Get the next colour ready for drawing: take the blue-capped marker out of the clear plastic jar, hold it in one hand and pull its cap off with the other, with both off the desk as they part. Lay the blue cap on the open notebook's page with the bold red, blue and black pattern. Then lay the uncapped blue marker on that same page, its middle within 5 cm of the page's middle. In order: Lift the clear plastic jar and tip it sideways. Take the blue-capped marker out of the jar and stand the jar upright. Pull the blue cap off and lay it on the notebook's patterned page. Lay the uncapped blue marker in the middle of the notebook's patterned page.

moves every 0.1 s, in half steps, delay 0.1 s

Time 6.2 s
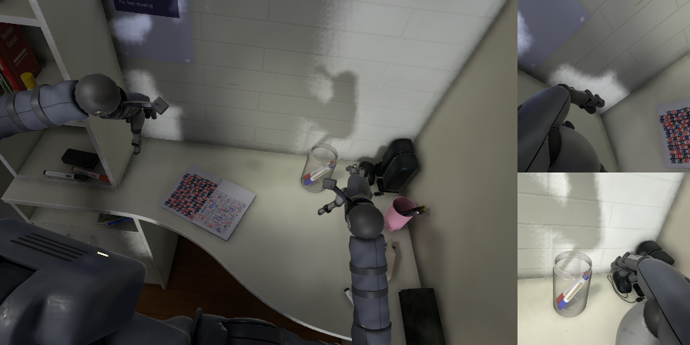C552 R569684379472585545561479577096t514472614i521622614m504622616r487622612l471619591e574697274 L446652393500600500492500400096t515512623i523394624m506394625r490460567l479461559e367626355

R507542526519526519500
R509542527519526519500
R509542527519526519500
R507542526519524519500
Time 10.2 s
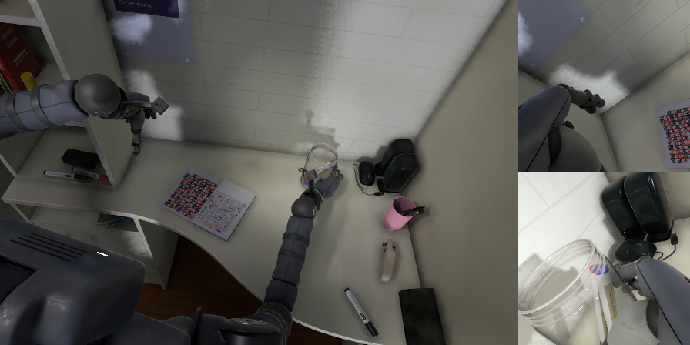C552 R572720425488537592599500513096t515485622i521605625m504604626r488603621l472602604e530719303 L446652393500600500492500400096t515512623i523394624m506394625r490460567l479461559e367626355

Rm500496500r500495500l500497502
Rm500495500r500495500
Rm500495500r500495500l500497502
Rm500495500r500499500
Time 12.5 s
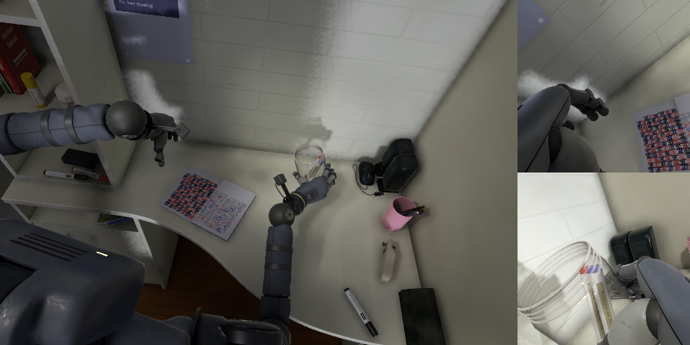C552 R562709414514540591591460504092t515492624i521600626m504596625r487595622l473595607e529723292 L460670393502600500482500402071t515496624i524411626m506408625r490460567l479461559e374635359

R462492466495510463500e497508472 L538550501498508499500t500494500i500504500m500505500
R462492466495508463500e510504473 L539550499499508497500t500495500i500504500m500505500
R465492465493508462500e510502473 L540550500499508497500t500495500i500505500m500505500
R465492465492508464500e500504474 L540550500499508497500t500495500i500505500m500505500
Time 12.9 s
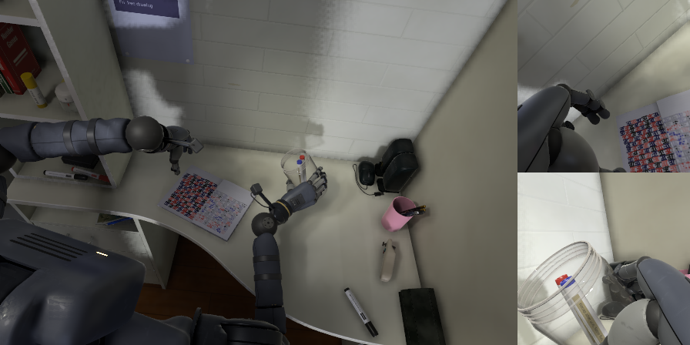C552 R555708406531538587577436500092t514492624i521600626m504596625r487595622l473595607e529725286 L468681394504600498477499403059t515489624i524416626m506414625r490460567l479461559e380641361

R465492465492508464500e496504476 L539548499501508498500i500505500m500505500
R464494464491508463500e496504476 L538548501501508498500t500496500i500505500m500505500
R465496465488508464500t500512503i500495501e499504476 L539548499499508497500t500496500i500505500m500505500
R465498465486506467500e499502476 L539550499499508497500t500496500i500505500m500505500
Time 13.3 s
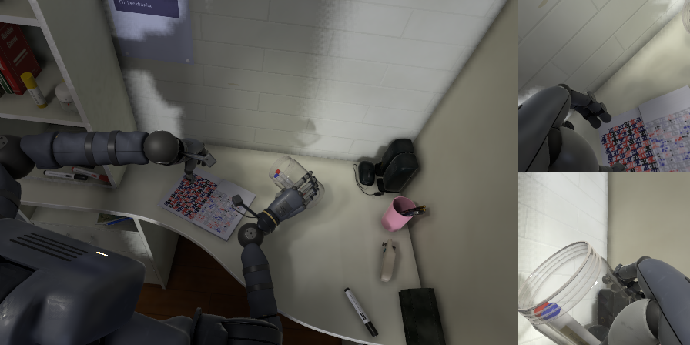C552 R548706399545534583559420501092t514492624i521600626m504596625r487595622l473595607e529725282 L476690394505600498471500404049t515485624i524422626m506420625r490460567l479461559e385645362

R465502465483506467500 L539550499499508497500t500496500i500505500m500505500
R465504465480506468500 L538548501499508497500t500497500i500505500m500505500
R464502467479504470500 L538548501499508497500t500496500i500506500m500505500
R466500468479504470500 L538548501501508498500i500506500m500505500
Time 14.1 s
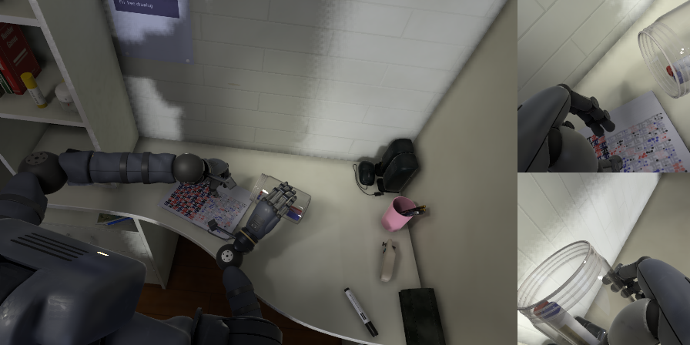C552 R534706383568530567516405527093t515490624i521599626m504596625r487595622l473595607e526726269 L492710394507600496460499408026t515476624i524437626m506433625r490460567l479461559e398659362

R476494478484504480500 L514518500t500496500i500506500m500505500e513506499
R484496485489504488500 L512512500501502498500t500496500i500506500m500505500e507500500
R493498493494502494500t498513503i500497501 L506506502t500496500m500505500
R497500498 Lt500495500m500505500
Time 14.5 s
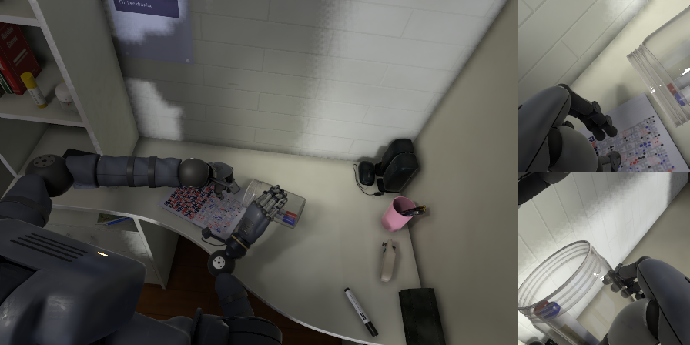C552 R530705379573529562507406535093t515490624i521600626m504596625r487595622l473595607e525727266 L495713394508600497459500409015t515471624i524444626m506440625r490460567l479461559e400659362

Lt500495500m500505500
R500500500 Lt499495500m500503500
Lt499495500
L502502501498500499500t500499500m500501500
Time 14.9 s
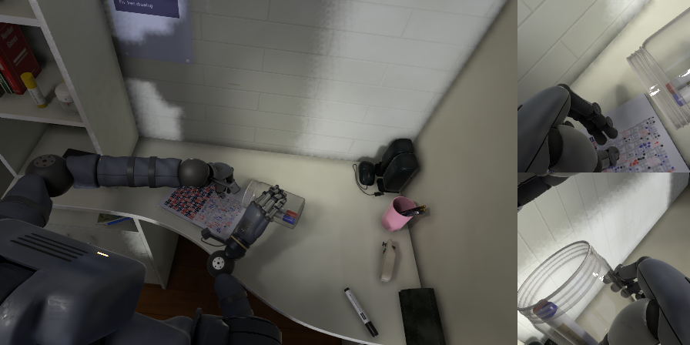C552 R530705379573528562507406535093t514490624i521601626m504596625r487595622l473595607e525727266 L495713394508600497459500409006t515465624i524445626m506444625r490460567l479461559e400659362

L516516508494504491500t501495499i499502499m500503499r500499498l500500499
L533528512491508485500t500498500i500500499m500500499r500499499l500500501
R499498502499500497500 L539520502494506487500i500499500m500499500l500500501
R497496501498500496500 L541504488497502491500
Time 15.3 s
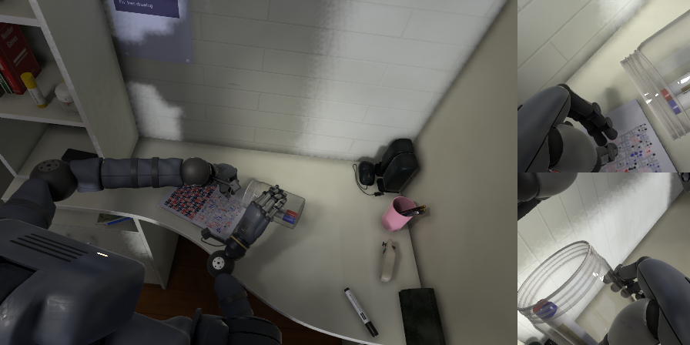C552 R530705379573528562506406535093t514491624i521601626m504596625r487595622l473595607e525727266 L500717395515598492455499411002t515462624i523445625m506445625r490459566l479461560e402664361

R496494499494500491500 L536498481495500490500
R494490501493500486500 L530500484493500486500
R492488505491500480500 L515504491490500482500
R488486507490500479500 L504506498490500479500
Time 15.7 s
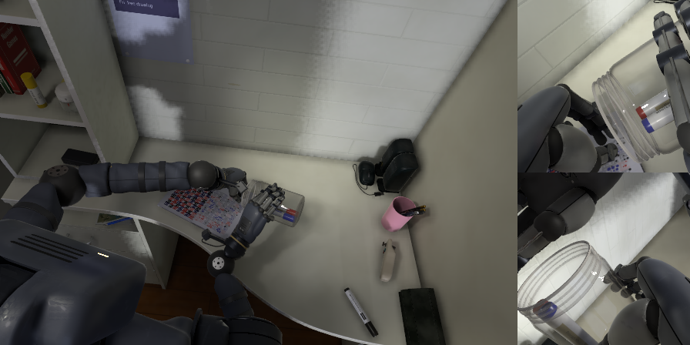C552 R529703380576524561497408540093t514491624i521601626m504596625r487595622l473595607e526726267 L507717392525596486455499411003t515462624i524444625m506444625r490459566l479461560e404667360

R487486506488500478500 L497506501489500476500
R487484506489500476500 L497508501487500475500e471526493
R487486506487500475500 L497508501487498475500e471524493
R486488507487500475500 L500508500487498475500
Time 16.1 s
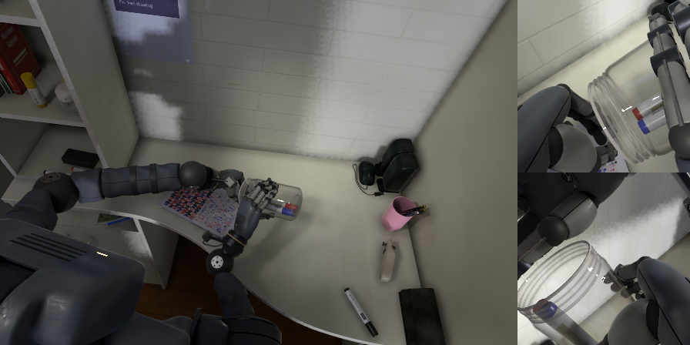C552 R527700381579517559484413546093t514491624i521601626m504596625r487595622l473595607e527726268 L507718392539590480455499411003t515462624i524444625m506444625r490459566l479461560e400672359

R486490507489498476500 L500508500489500476500
R487490506490498479500 L499506502490500479500
R490492505492500483500 L498506499490500482500
R492494505494500487500 L501504498493500486500
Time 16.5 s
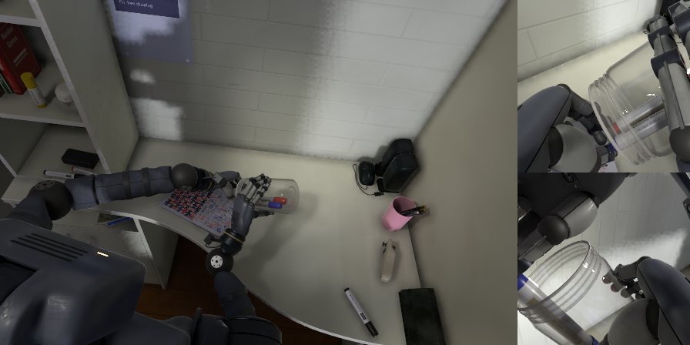C552 R524698382581507559468422554093t514491624i521601626m504597625r487595622l473595607e528726269 L508720392555579472455499411003t515462624i524444625m506444625r490459566l479461560e394678356

R496496502
R497498501498500499500 L500502500
Rt499512502 L493506503
L487510506
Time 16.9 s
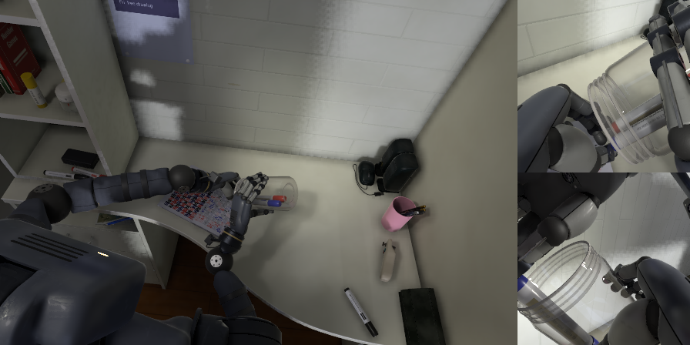C552 R523697383581506558466424555093t514491624i521601626m504596625r487595622l473595607e528726269 L508720392557577471455500411003t515462624i524444625m506444625r490459566l479461560e394679356

L484512506
L484512506
L486512507
L486510507
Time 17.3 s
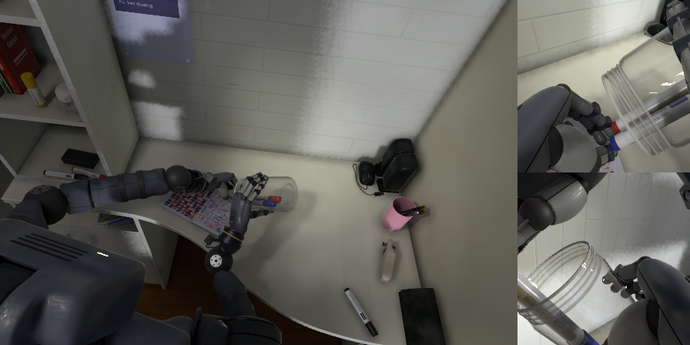C552 R523697383581506558466424555092t514491624i521600626m504596626r487595622l473595607e528726269 L505723393557577471455499411003t515462624i524444625m506444625r490459566l479461560e391680355

L486510507
R501500498 L486510507
R504502498502500504500 L490504505502500504500
R508504495505500510500 L494494501505500510500
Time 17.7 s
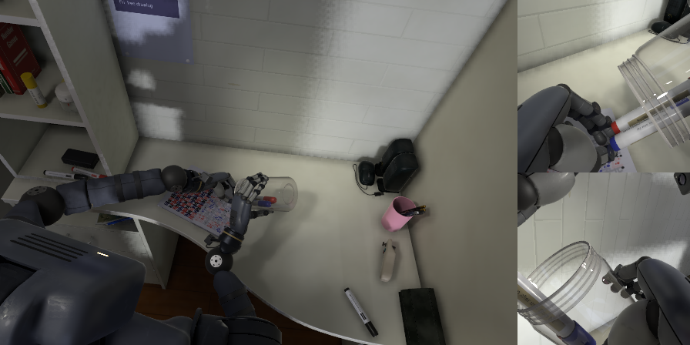C552 R523697383581506559466424555092t514491624i521600626m504596626r487595622l473595607e528726269 L502725395557577471455499410003t515462624i524444625m506444625r490459566l479461560e390681355

R513508494510500521500 L497486501509502520500
R517510492514500526500 L499482502514502526500e517458518
R518512490515500529500 L499480502515500529500e522458517
R515514491515500529500 L497480501515500529500e522462514
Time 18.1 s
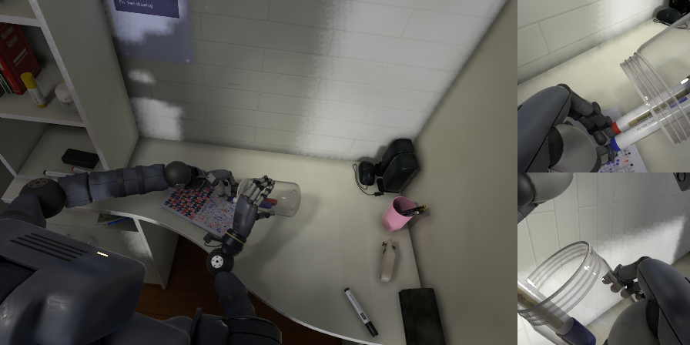C552 R527700381579515560481414547092t514491624i521600626m504596626r487595622l473595607e527726268 L500722396542588478455500411003t515462624i524444625m506444625r490459566l479461560e392674358

R513516492513500528500t500512503i500497501r500496501 L498482499515500529500
R512516493513500525500 L497484501514500526500t500504500i500496500m500496500
R510512495510502521500 L497486501512500522500t500511500i500489500m500488500
R508510495508502517500r500498500 L493490503508500517500m500489500
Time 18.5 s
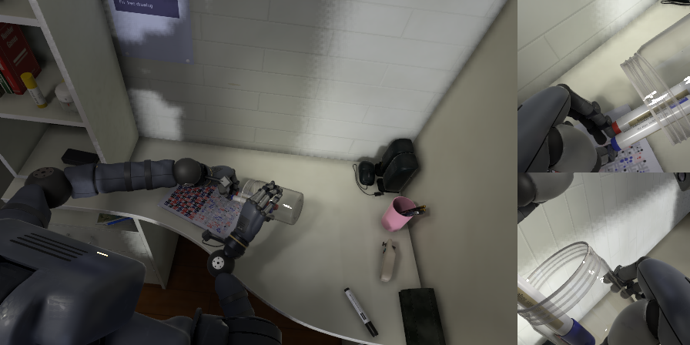C552 R529703380575524561498408539094t514490624i521601626m504595626r487594622l473595607e526726267 L499719396524596488455500411012t515466624i524440625m506440625r490459566l479461560e397667360

R505506496507500512500 L490494505504500512500
R504504498503500507500 L486496507503500507500t500503500
R501500498501500503500 L490500505
L491502503
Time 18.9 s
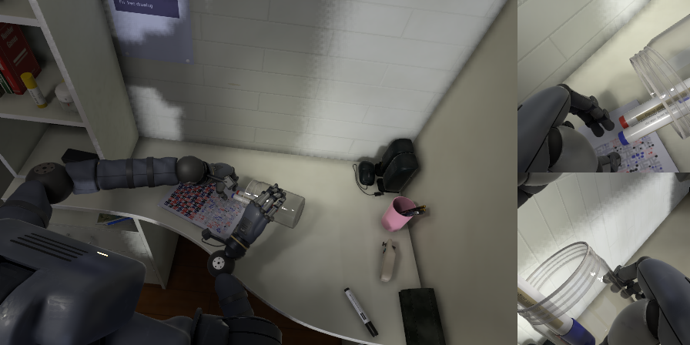C552 R530705379574527562504407536093t514490624i521601626m504596626r487595622l473595607e525726266 L497718397519598490455500411026t515473624i524433625m506432625r490459566l479461560e398665361

hold
R499500502
hold
hold
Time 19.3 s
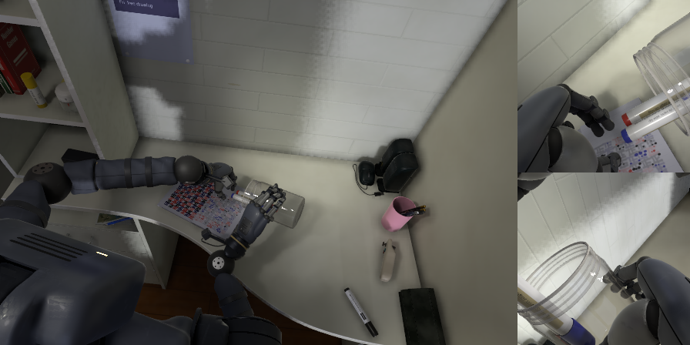C552 R530705380574527562504407536093t514490624i521601626m504596626r487595622l473595607e525726266 L496718397519598490455500411026t515473624i524433625m506432625r490459566l479461560e397665361

L501494496505502508500
L502490489507504514500
L510488485508504513500
L517490485506504509500
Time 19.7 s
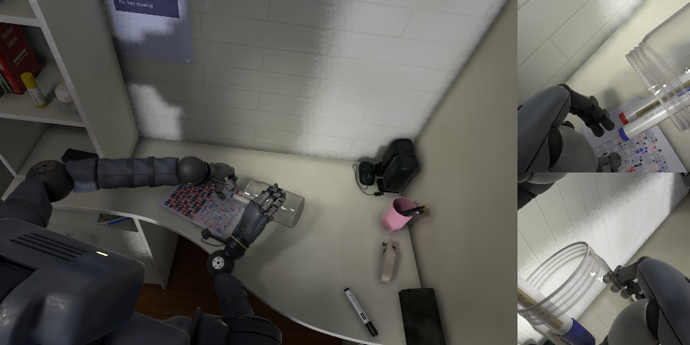C552 R530705380574527562504407536093t514490624i521601626m504596626r487595622l473595607e525726266 L497717396512599494453500411026t515473624i524433625m506432625r490459566l479461560e400663361

L521494485
L526496486
L526496486e524494499
L526496486e524492499
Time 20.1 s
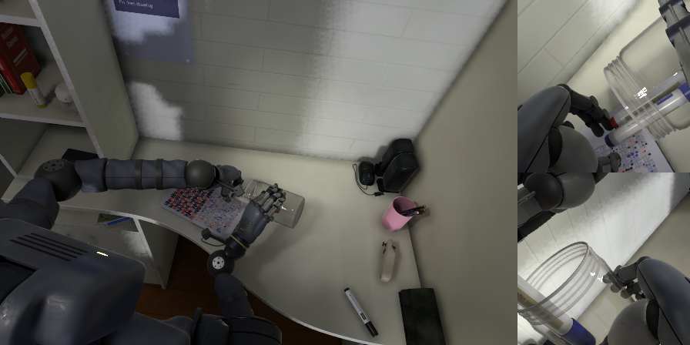C552 R530705380574527562504407536093t514490624i521601626m504596626r487595622l473595607e525726266 L502716393510599495452500412026t515473624i524433625m506432625r490459566l479461560e405662361

L519498489
L515498491
hold
hold
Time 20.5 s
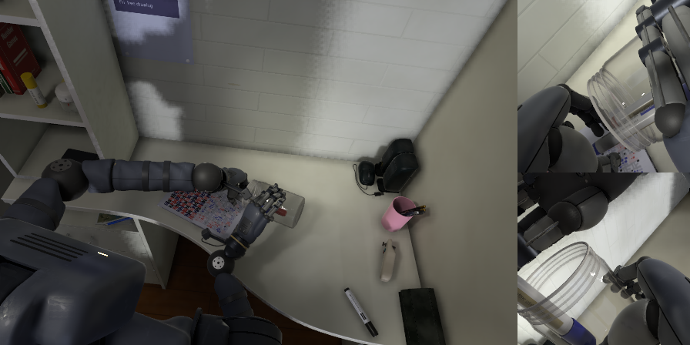C552 R530705380574527562504407536093t514490624i521601626m504596626r487595622l473595607e525726266 L505715391510599495453500412026t515473624i524433625m506432625r490459566l479461560e408661361

L500500500t500495500i500505500m500504500
Lt500494500m500505500
Li500506500m500505500
Lt500495500i500505500m500505500
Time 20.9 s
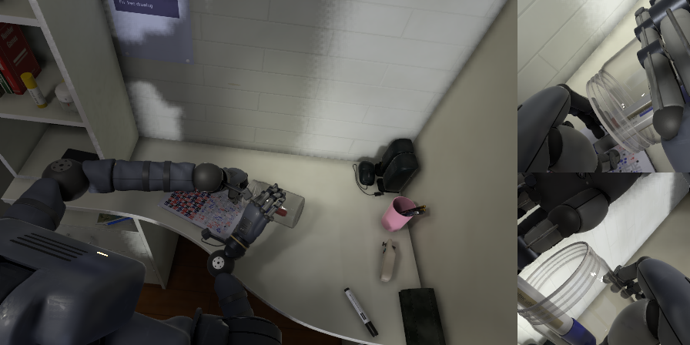C552 R530705380574527562504407536093t514490624i521601626m504596626r487595622l473595607e525726266 L505715391510599495453500412016t515468624i524438626m506437625r490459566l479461560e408661361

Lt500499500i500501500m500501500
Lt501495498i500502499m500502499r500500499l500500499
Lt501491497i499504498m500503498r500500497l501500497
Lt501491497i499505498
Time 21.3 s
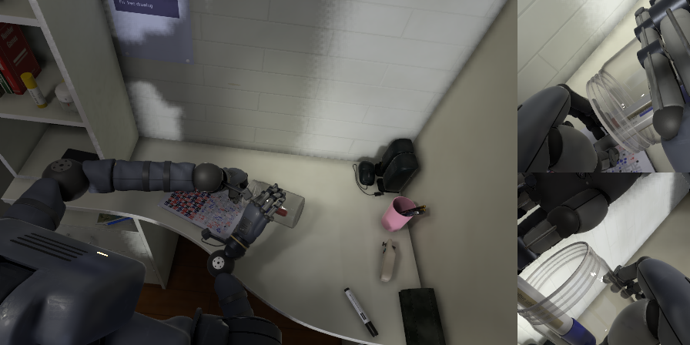C552 R530705380574527562504407536093t514490624i521601626m504596626r487595622l473595607e525726266 L505715391510599495453500412013t515467624i524439625m506439625r490459565l479461559e408661361

Lt501491498m500504499r500500497l501500497
Lr500500497l501500497
hold
Lm499504498r500500497l500500498
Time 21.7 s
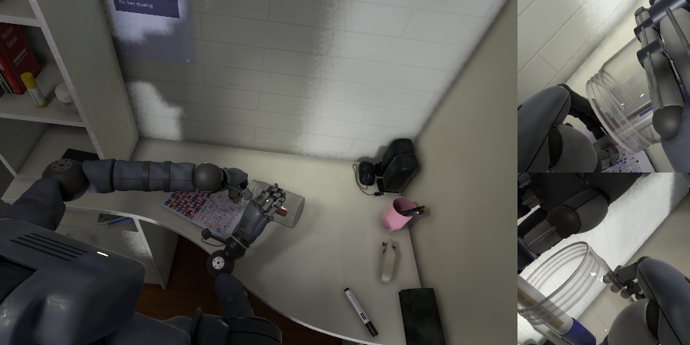C552 R530705380574527562504407536093t514490624i521601626m504596626r487595622l473595607e525726266 L505715391510599495453500412012t515466624i523439625m507439625r490460562l479461555e408661361

hold
Lr500499497l500500498
hold
hold
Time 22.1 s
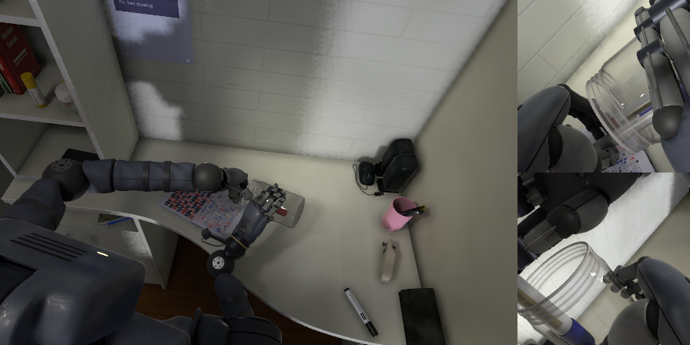C552 R530705380574527562504407536093t514490624i521601626m504596626r487595622l473595607e525726266 L505715391510599495452500412012t515467624i523440625m506439625r490459558l479461553e408661361

L498494499t500491497m500503499r500499498l500499499
L497488501
L492482505
L486482507r499499499l500499499
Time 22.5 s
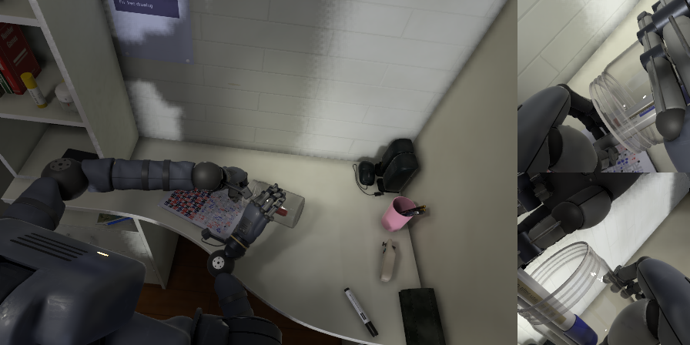C552 R530705380574527562504407536093t514490624i521601626m504596626r487595622l473595607e525726266 L504713391510599495453500412012t515466624i523440625m506439625r490458557l478460552e407660361

L473486516
L460490524
L449494531
L442496534
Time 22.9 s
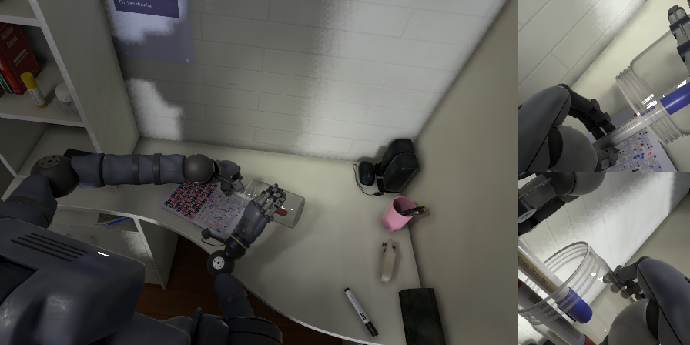C552 R530705380574527562504407536093t514490624i521601626m504596626r487595622l473595607e525726266 L496711396510599495453500412012t515466624i523440625m506439625r490458556l478459551e400659362

L442498534e451492502
L445498533
L458498525
L472500518
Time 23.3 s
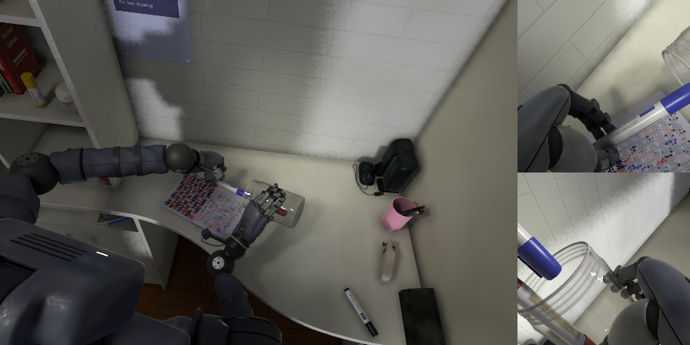C552 R530705380574527562504407536093t514490624i521601626m504596626r487595622l473595607e525726266 L485711403510599495453500412012t515466624i523440625m506439625r490458556l478459551e390658362

L486500507
hold
L500500500
hold
R500500500502500501500
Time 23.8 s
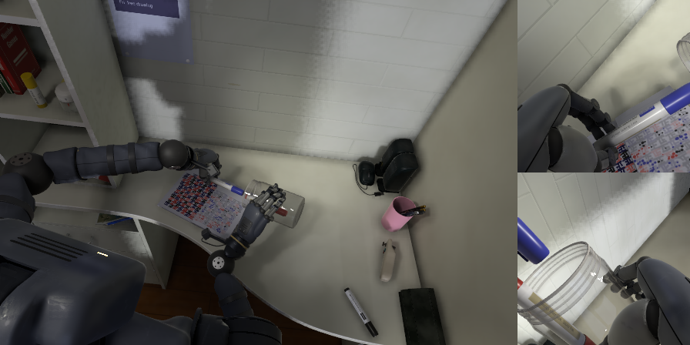C552 R530705380574527562504407536093t514490624i521601626m504596626r487595622l473595607e525726266 L483711404510599495453500412012t515466624i523440625m506439625r490458556l478459551e389658362

R507500504506498506500
R513500509510494514500
R520502513516492520500
R525504516521490523500
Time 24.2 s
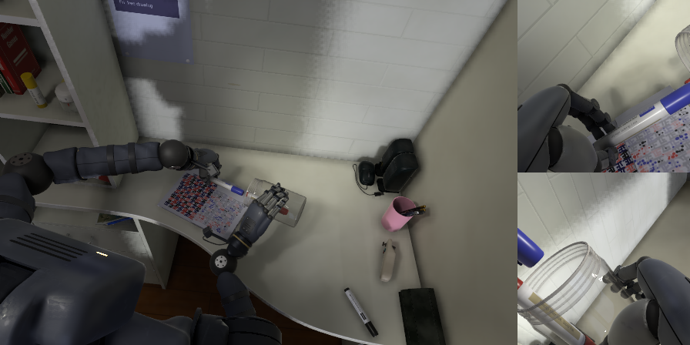C552 R532705381570529566509406531093t514490624i521601626m504596626r487595622l473595607e526726267 L483711404510599495453500412012t515466624i523440625m506439625r490458556l478459551e389658362

R529504519521490526500
R529504519522490529500
R529502521522492529500
R531500525522494529500
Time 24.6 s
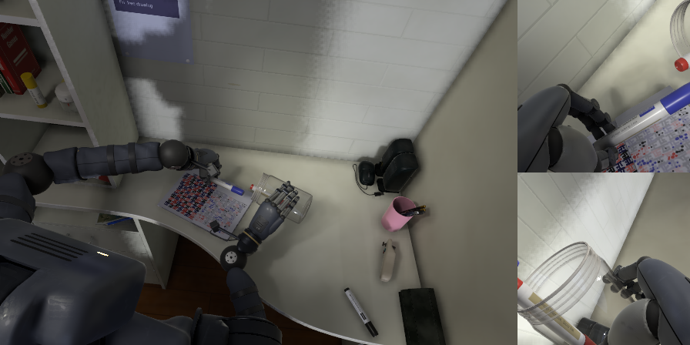C552 R538706386557530576529406516093t514490624i521601626m504596626r487595622l473595607e530725270 L483711404510599495453500412012t515466624i523440625m506439625r490458556l478459551e389658362

R533498531522494529500 L497498498499498502500
R534498532521494530500 L493500496499496502500
R534496532518494531500 L494500494497494501500
R533498531515496531500 L493500493497494501500
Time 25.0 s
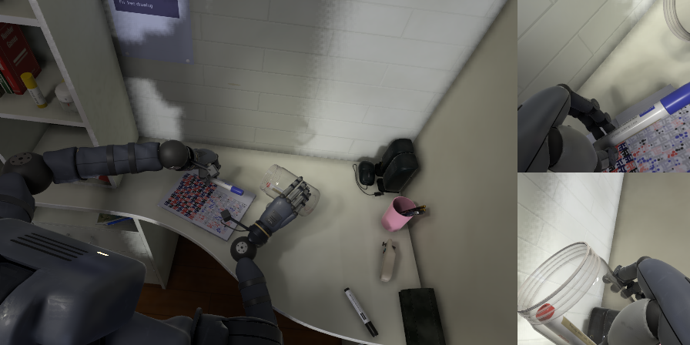C552 R545706393547530583549413503093t514490624i521601626m504596626r487595622l473595607e531725275 L482711403509599494455499411012t515466624i523440625m506439625r490458556l478459551e389658362

R534500532513494535500 L493498493497494501500
R536502533510492535500 L490500493498492503500
R536504533509492534500e511494524 L489500491498492503500
R534506532509492534500 L490500489496492502500
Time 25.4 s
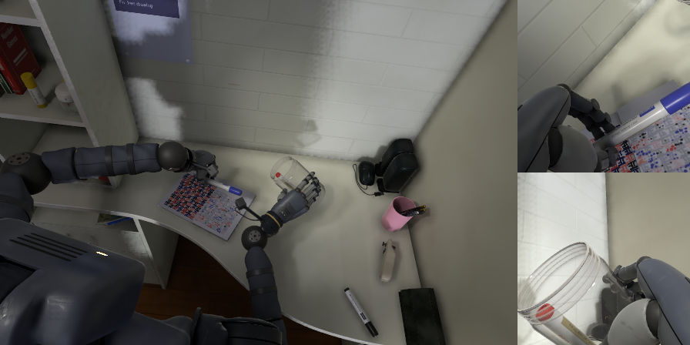C552 R552706401534533588570428500093t514490624i521601626m504596626r487595622l473595607e532725281 L480711401508599493460497409012t515466624i523440625m506439625r490458556l478459551e388658362

R536506533506492535500 L488500490495490504500
R535506535506492535500 L486498489495490504500
R534508532506490535500 L486498489496490502500
R534506532506490535500 L486500489496490502500
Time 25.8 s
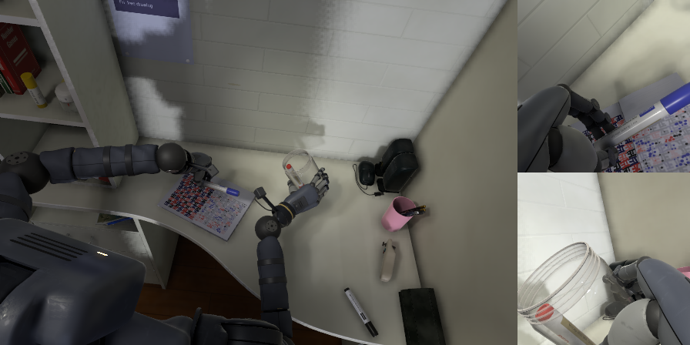C552 R558708408521536591584446501093t514490624i521601626m504596626r487595622l473595607e533724285 L478711399506599490466493406012t515466624i523440625m506439625r490458556l478459551e387658362

R534506529503492535500 L488500490495490504500
R529506528503494535500 L488500490495490504500
R525508524503494535500e522488521 L489500491496492502500
R521508519502494537500 L488500492496492502500
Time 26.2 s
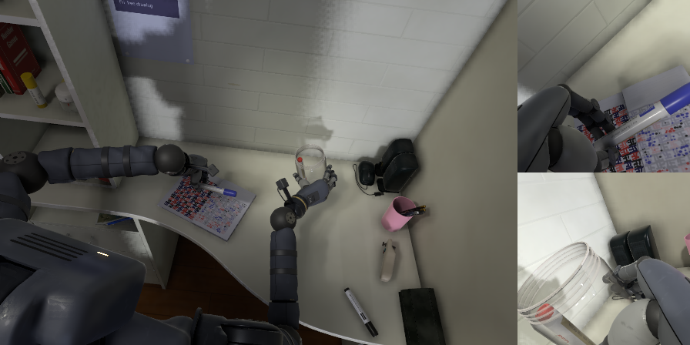C552 R564710414506536593595471505093t514490624i521601626m504596626r487595622l473595607e535722290 L475711397505599488473490404012t515466624i523440625m506439625r490458556l478459551e387657362

R520508518502496537500 L490498493496494502500
R518508516502496537500 L493498493497494501500
R518510516500496536500 L494500494499494502500
R518510516500494536500 L495500497499496502500e497492501
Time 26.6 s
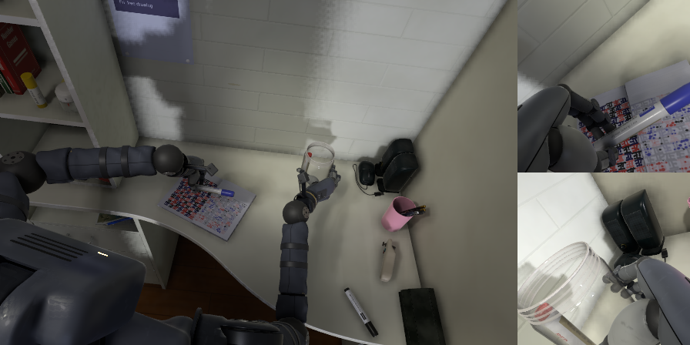C552 R568712419491534593600501509093t514490624i521601626m504596626r487595622l473595607e540719295 L473711395505599486479487403012t515466624i523440625m506439625r490458556l478459551e386657362

R518510516502496534500 L498500496499498502500
R518510516502496530500e523484512 L497500498
R513512513501496520500
R511510509499498504500
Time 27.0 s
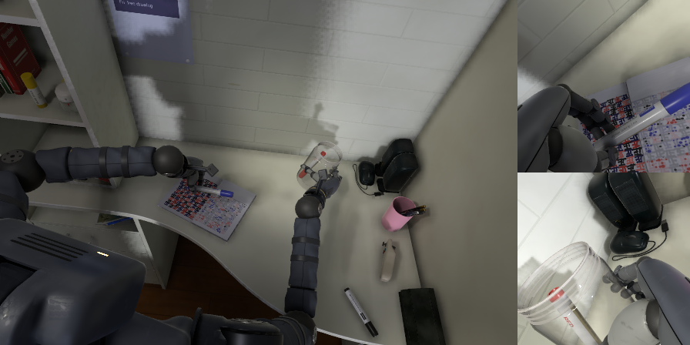C552 R571714422482530593597521512093t514490624i521601626m504596626r487595622l473595607e544716297 L473711395504599485480486403012t515466624i523440625m506439625r490458556l478459551e386656362

R504512505500498486500
R499510502500498471500
R498512499500500471500
R498512499500502474500
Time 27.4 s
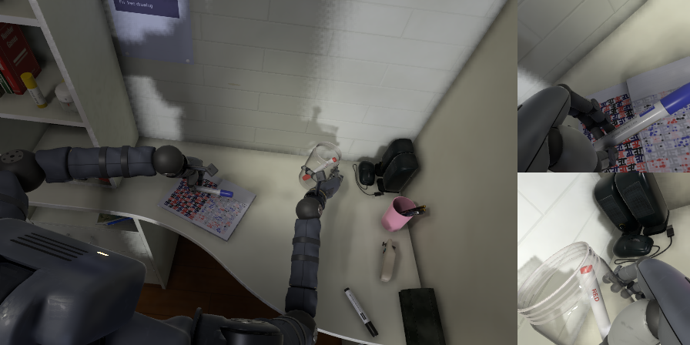C552 R572717423485533593599507514093t514490624i521601626m504596626r487595622l473595607e543717297 L473711395504599485480486403012t515466624i523439625m506439625r490458556l478459551e386656362

R500512500500500481500
R500510500499500490500
R501506498
R500504500
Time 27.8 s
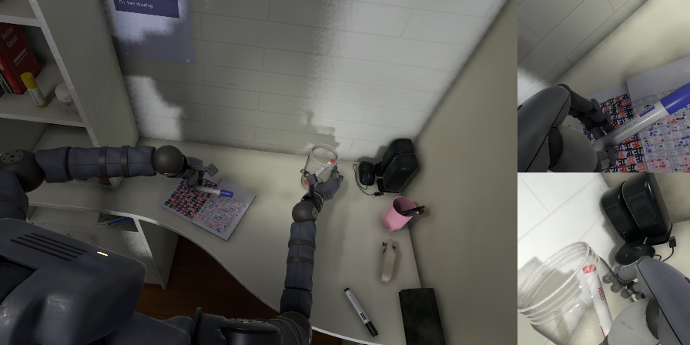C552 R573719423488535593599498513093t514490624i521601626m504596626r487595622l473595607e541718297 L473711395504599485480486403012t515466624i523439625m506439625r490458556l478459551e386656362

R500502500
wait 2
Rt500506501i499498500m500497500r501499500
Rt501500500i500499500m500499500r500500501
Rt500499499i500501500m500502500r500502500l500501499
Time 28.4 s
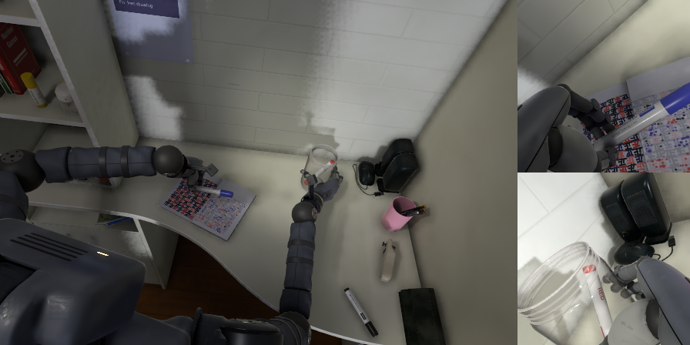C552 R573719423488534593599498513094t514490624i521601626m504595626r487595622l473595607e541718297 L473711395504599485480486403012t515466624i523439625m506439625r490458556l478459551e386656362

Rt500498499i500504499m500504500r500504500l500503499
Rt500498499i500506498m500505500r500505500l500504498
Rt500493496i500510495m500512498r500512498l499511495
Rt500489494i500512494m500516495r500517494l499518489
